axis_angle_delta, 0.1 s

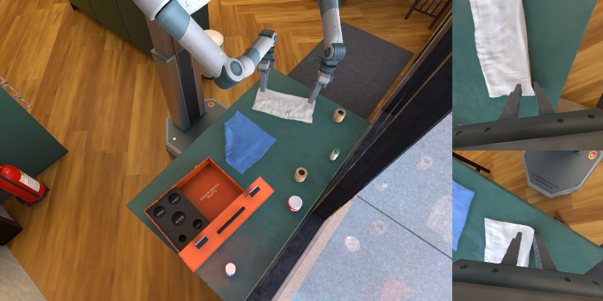R 395 121 26, 18 -19 -97, -33 91 -24, 30. L 627 211 26, -1 -26 -96, -37 90 -24, 31. Base. Camera 880 -758 1103, -32 38 -87, 77 63 -1

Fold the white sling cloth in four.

right position: 0.0 0.1 0.0; gripper: 3.0
left position: 0.0 0.0 0.0; gripper: 3.0
base: 0.0 0.0 0.0
